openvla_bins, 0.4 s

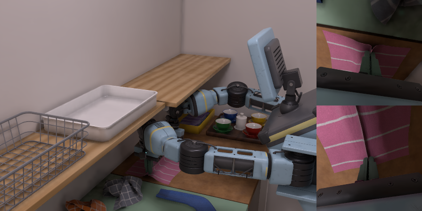R 50 218 1861, -11 96 25, -89 -20 40, 2. L -39 276 1692, 2 88 47, -89 -19 41, 2. Base. Camera 842, 0 -94 -33

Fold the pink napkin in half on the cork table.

131 119 124 145 109 165 7 131 119 125 156 115 161 7 128 128 128
